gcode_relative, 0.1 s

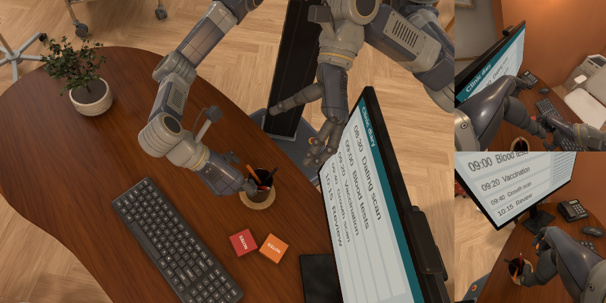R 550 -125 987, -54 41 -74, 71 69 -14, 28, tips 16 17 107, 16 76 108, 6 44 74, -10 41 66, -22 39 59. L 566 -53 1189, 38 -57 -73, -79 -61 7, 96, tips 15 12 123, 21 -106 124, 4 -106 125, -13 -107 122, -28 -104 102. Camera 923 -120 1696, -51 -7 -86, -18 98 3

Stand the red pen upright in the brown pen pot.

M2
